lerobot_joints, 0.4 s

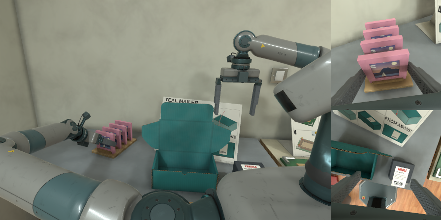R joints 122 22 -89 89 -60 103 -105, 555 -67 309, 0 0 -100, -7 -100 0, 128. L joints 103 68 -115 82 125 -27 -34, 775 489 71, 72 -38 -58, -46 -89 0, 106. Torso joints 549. Base. Camera -173 260 561, 94 -8 -32, -7 -100 3
{"right_j1.pos": 121.8, "right_j2.pos": 21.7, "right_j3.pos": -89.0, "right_j4.pos": 89.2, "right_j5.pos": -60.2, "right_j6.pos": 102.5, "right_j7.pos": -105.0, "right_grip.pos": 100, "left_j1.pos": 103.0, "left_j2.pos": 68.1, "left_j3.pos": -115.3, "left_j4.pos": 82.5, "left_j5.pos": 124.8, "left_j6.pos": -26.6, "left_j7.pos": -34.3, "left_grip.pos": 83, "t1.pos": 548.8, "forward.pos": 0.0, "left.pos": 0.0, "turn_left.pos": 0.0}

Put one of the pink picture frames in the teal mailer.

{"right_j1.pos": 121.8, "right_j2.pos": 21.8, "right_j3.pos": -89.0, "right_j4.pos": 89.4, "right_j5.pos": -60.2, "right_j6.pos": 102.5, "right_j7.pos": -104.9, "right_grip.pos": 100, "left_j1.pos": 110.4, "left_j2.pos": 68.7, "left_j3.pos": -119.5, "left_j4.pos": 85.4, "left_j5.pos": 120.6, "left_j6.pos": -28.5, "left_j7.pos": -30.2, "left_grip.pos": 71, "t1.pos": 549.3, "forward.pos": 0.0, "left.pos": 0.0, "turn_left.pos": 0.0}
